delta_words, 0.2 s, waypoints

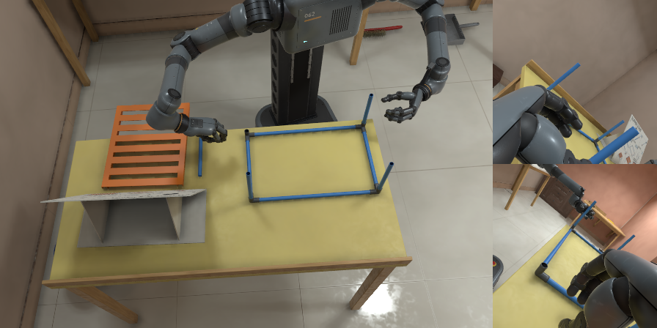R -184 1176 793, 23 97 0, 97 -23 4, 29, tips 17 24 123, 26 70 124, 6 70 124, -13 40 67. L 411 1149 878, -100 -1 -6, -6 1 100, 39, tips 17 -19 124, 26 -75 125, 6 -75 125, -13 -40 66. Base. Camera 2051, -5 86 50, 100 6 0

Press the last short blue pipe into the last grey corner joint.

R left 40 down 17 near 2 tipnear 1 tipleft 8 open 1t500500500i500500500m500500500r500500500 L right 0 open 1t500500500i500500500m500500500r500500500 B500500500
